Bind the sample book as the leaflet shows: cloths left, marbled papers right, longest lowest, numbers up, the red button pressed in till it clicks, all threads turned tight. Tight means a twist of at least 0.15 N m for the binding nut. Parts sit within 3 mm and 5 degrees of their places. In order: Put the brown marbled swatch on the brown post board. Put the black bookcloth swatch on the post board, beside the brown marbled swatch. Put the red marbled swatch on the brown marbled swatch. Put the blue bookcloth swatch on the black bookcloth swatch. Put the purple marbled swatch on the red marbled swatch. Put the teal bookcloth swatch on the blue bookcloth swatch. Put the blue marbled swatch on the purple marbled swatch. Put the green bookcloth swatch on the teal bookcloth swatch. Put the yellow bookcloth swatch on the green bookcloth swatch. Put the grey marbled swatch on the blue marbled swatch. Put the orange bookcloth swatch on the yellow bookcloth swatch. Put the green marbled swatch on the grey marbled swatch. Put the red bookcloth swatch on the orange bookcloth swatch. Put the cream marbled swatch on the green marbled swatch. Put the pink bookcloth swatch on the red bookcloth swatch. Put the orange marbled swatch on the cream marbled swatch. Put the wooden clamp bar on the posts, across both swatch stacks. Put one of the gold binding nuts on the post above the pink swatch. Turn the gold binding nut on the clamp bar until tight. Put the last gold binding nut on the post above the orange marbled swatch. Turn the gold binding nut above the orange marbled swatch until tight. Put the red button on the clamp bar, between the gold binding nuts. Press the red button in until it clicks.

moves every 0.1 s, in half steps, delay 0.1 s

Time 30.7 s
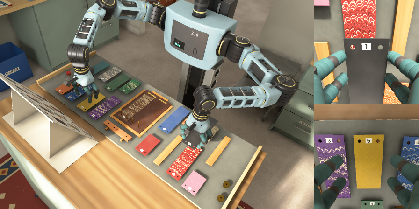C546 R437696452500600500421500562063t519460631i519540631m481540631r481460631e453627526 L551697398501600500422501562053t519534631i519465631m481465631r481535631e627645417

L388498581e400494479
L387498579e392492485
L387500579
L388500578
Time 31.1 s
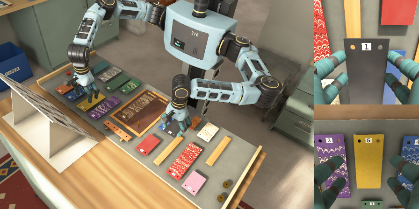C546 R437696452500600500421500562063t519460631i519540631m481540631r481460631e453627526 L533697411501600500422501562053t519534631i519465631m481465631r481535631e611644413

L392500576
L399498571
L409500565
L420502557
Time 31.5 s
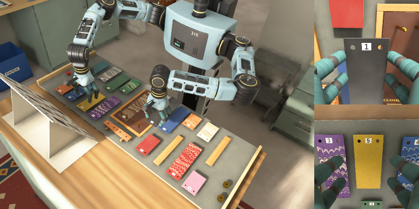C546 R437696452500600500421500562063t519460631i519540631m481540631r481460631e453627526 L515697423501600500422501562053t519534631i519465631m481465631r481535631e592644414

L435508547
L450512537
L466514525
L478512517
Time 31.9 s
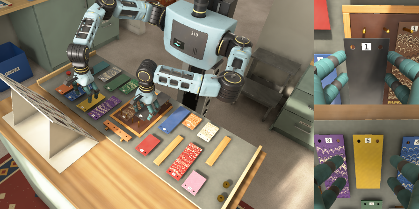C546 R437696452500600500421500562063t519460631i519540631m481540631r481460631e453626526 L504698431501600500422501562053t519534631i519465631m481465631r481535631e579645417

hold
hold
L501500502
hold
hold
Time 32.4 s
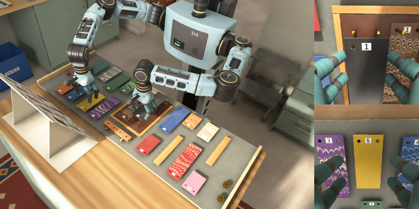C546 R437696452500600500421500562063t519460631i519540631m481540631r481460631e453627526 L501700433500600500422500562053t519534631i519465631m481465631r481535631e576645419

hold
hold
L504500499
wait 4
L496498493
